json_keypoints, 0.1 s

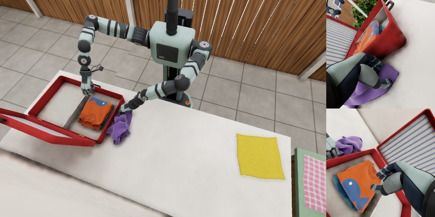R 504 -369 193, 1 1 -100, 98 19 1, 26, tips 13 20 105, 18 59 106, 4 59 105, -11 59 102. L 485 -176 16, 3 -6 -100, -38 92 -7, 41, tips 12 -12 104, 18 -65 105, 3 -66 105, -11 -66 102. Base. Camera 933 254 1082, -46 -16 -87, -33 94 0
{"right": {"points": [503.2, -371.0, 313.5, 481.4, -373.7, 193.3, 526.5, -365.0, 193.7], "thumb": [12.6, 20.2, 104.6], "index": [17.7, 58.6, 105.5], "middle": [3.7, 58.8, 105.1], "ring": [-10.6, 59.3, 102.3]}, "left": {"points": [481.9, -168.8, 135.4, 473.8, -148.3, 13.6, 497.2, -204.3, 17.8], "thumb": [12.2, -12.0, 104.5], "index": [17.6, -65.2, 105.3], "middle": [3.2, -65.6, 105.2], "ring": [-10.7, -65.9, 102.0]}, "base": [0.0, 0.0, 0.000]}

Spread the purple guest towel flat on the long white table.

{"right": {"points": [504.0, -371.5, 312.9, 482.3, -374.0, 192.7, 527.1, -365.4, 193.1], "thumb": [12.7, 19.9, 104.6], "index": [17.6, 58.3, 105.9], "middle": [3.7, 58.5, 105.2], "ring": [-10.6, 59.2, 102.3]}, "left": {"points": [479.9, -165.6, 129.9, 473.1, -149.3, 8.4, 493.1, -197.0, 11.9], "thumb": [13.0, -16.5, 104.6], "index": [17.6, -60.2, 105.3], "middle": [3.2, -60.6, 105.1], "ring": [-10.7, -60.9, 102.0]}, "base": [0.0, -0.1, 0.000]}
